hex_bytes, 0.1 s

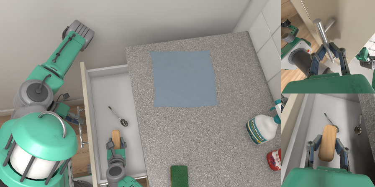R -69 1201 250, -7 63 77, 100 0 8, 36. L -241 1257 347, 78 55 -30, 60 -79 11, 9. Camera 1289, 3 93 37, 100 -3 0

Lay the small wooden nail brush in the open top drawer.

7E87F8808800800800FF5800800800800800800FFF
